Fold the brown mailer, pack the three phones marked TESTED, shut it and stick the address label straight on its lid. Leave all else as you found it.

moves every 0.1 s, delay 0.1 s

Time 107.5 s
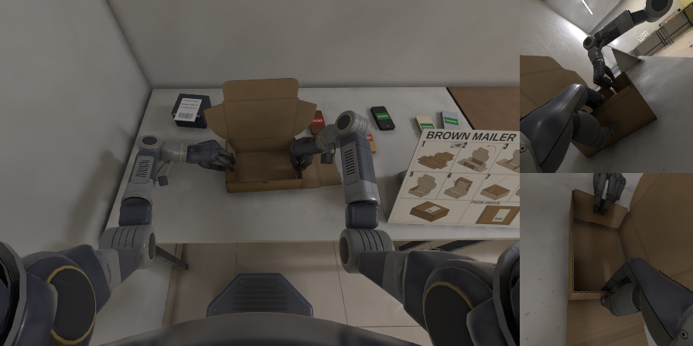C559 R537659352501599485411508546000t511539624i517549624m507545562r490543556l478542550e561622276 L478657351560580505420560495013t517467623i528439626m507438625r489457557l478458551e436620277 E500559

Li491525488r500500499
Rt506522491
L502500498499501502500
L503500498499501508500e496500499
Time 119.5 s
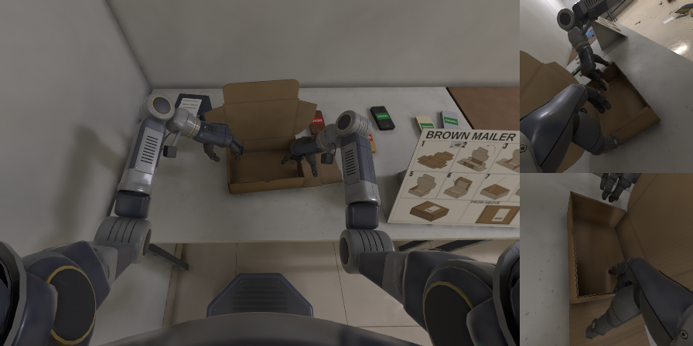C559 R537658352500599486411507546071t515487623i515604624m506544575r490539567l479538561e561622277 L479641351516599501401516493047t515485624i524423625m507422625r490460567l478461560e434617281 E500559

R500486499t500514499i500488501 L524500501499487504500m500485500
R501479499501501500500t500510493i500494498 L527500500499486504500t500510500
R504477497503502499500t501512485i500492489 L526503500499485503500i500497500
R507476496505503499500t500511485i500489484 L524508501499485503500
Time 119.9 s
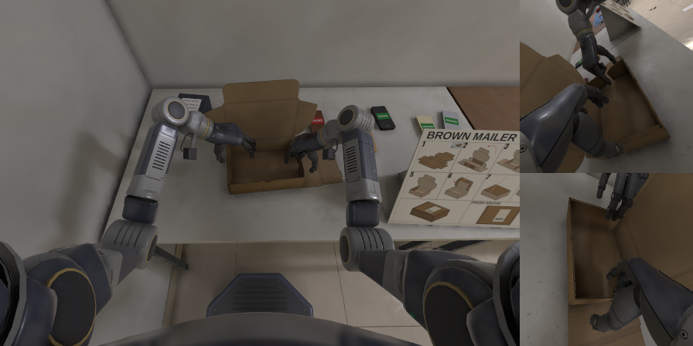C559 R537653352501599485412507546046t515505622i515590626m506544575r490540566l479539560e561622277 L488641351511599501403511477078t515500624i524406625m507406625r490460567l478461560e437619279 E500559

R512478496506504499500t500504491i501490484 L520513501499485504500
R518482495506504499500t500503496i500499496m500500499 L516518500499485504500
R523488494506503499500t500507497i500496499m500500498r500500498l500500498 L511522500500486504500
R526493494507503499500t500500501i500500499m500500499r500500499l500500499 L506526500500487503500
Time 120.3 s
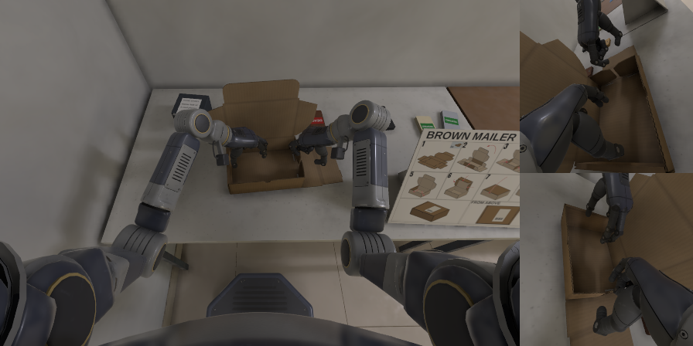C559 R542644351502600494414505551031t516515608i516578609m506544575r490540566l479539560e562623274 L497647352505600501411505455081t515501624i524405625m507406625r490460567l478461560e441622276 E500559

R526498494507504499500t500504499i501493495m500500499r500500499l500500499 L503527499499490502500
R525502494506504499500t500498500i500501498m500500501r500500501l500500501 L501526499500495501500
R524507494506503499500t500503498i500499500 L496520499
R522513495506503499500t500498499i500502500 L489511498
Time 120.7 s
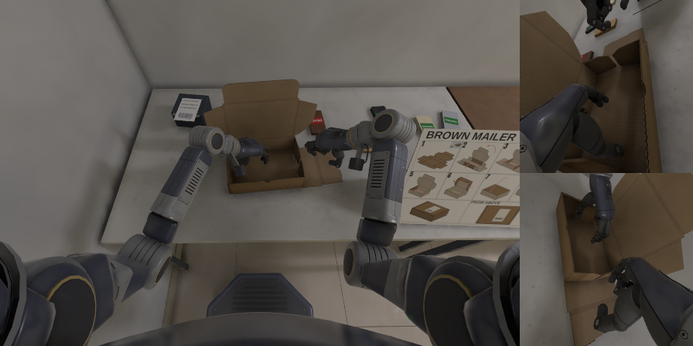C559 R554643349503600504417500556025t516519607i516575607m506544573r490540565l479539559e562625269 L498659353501600500418501442081t515501624i524405625m507406625r490460567l478461560e444624271 E500559

R517518496506504499500 L483503498500500500500
R511522496506504499500t500498500i500501500 L481500497
R506524496506503499500 L481500497
R502524497506503499500 L481501497
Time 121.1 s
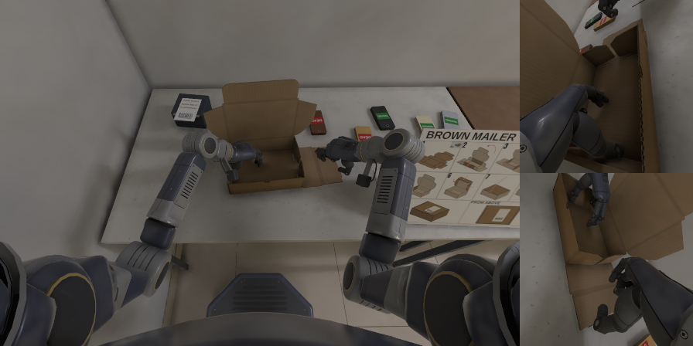C559 R562650348504599513420496561027t516518606i516576607m506544574r490540566l478539560e561627260 L492662352501600501418502442080t515501624i524405625m507406625r490460567l478461560e443625268 E500559

R500522499504502499500 L481500498
R500519499502501500500 L482500498
R500516499 L488502497500501500500
R500513499 L499504497500503500500
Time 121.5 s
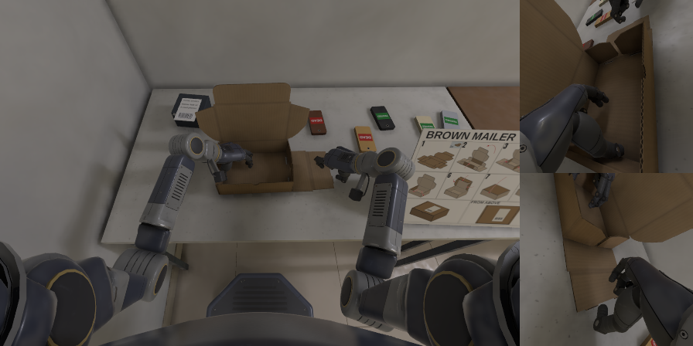C559 R562660348506598518422493562028t516518606i516577608m506544574r490540566l478539560e559628254 L484662351501600501418502442080t515501624i524405625m507406625r490460567l478461560e442626265 E500559

R499510499 L507505497500504500500
L510505497500505500500
L509506497500504500500
L506509497
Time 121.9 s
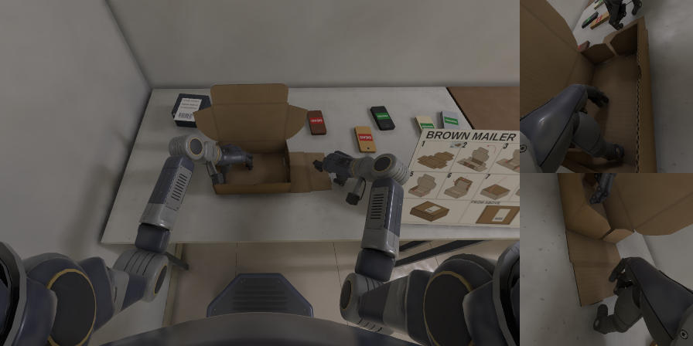C559 R562665348505598519422492563028t516518606i516577608m506544574r490540566l478539560e559628253 L485664351501600501415502447082t515503624i524405625m506406625r490460567l478461560e442625266 E500559

L503510497t501496501m500497501
L502511497t501494501
Lt501493501
Lt502491502m501495501
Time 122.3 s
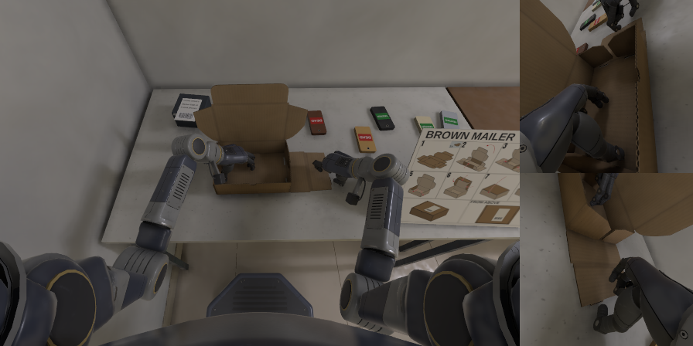C559 R562665348505598519422492563028t516518606i516577608m506544574r490540566l478539560e559628254 L486664352501600502415502448084t514506623i524405625m506408624r490460567l478461560e442625267 E500559

hold
R502500502 Lt502489502m501494502
R505500506500502499500 Lm501493502
R505503507 Lt502488502
R502508504501501500500 Lt502487501m501492501
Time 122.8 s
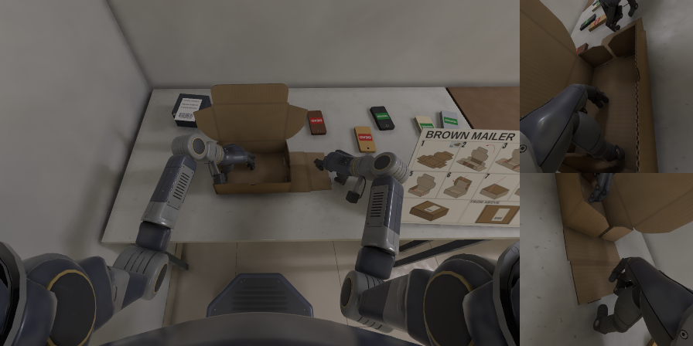C559 R564665350507598519423493564028t516518606i516577608m506544574r490540566l478539560e559628255 L486664352501600502415502448084t514505624i524405625m506408625r490460567l478461560e442625267 E500559

R500511501 L502511497t502486501m501492501
R499508500 Lm501491501
R497504500 Lt502486501
R494502500
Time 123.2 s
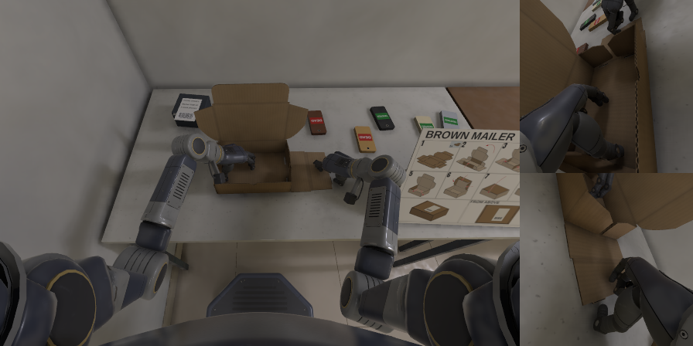C559 R564668351506598520424492564027t516518606i516576607m506544574r490540566l478539560e559628255 L486664352501600502415502448083t515502624i524405625m507403625r490460567l478461560e442625267 E500559

R493502499
R494502499 Lm500497501
R495501499 Lt503490502m500498501
R496499500t502500500
